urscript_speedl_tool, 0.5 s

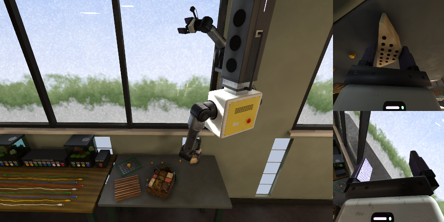R 118 -22 1298, -78 1 62, 50 -59 63, 94. L 281 1129 1265, 0 100 0, 81 0 -58, 58. Base. Camera 1189, 0 44 90, 100 0 0

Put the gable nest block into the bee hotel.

speedl(in_tool([0.000, 0.000, 0.000, 0.00, 0.00, 0.00]), a=5) # right
rq_move(0) # right
speedl(in_tool([-0.001, 0.000, -0.016, 0.00, 0.00, 0.00]), a=5) # left
rq_move(153) # left
set_base([0.000, 0.000, 0.000])
